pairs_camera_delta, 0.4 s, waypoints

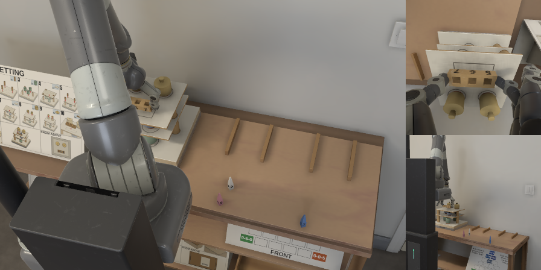R -206 -107 1475, 11 52 85, -95 -19 25, 90, tips 0 -60 176, 30 105 172, 0 53 178, -30 94 177. Camera 1302, -7 -63 -77

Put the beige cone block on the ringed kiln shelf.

position x=-2 y=+15 z=+17 grip=-15 thumb thumb_x=+0 thumb_y=+18 thumb_z=-1 index index_x=+0 index_y=+4 index_z=-3 middle middle_x=+0 middle_y=-25 middle_z=-3 ring ring_x=+0 ring_y=+0 ring_z=+0
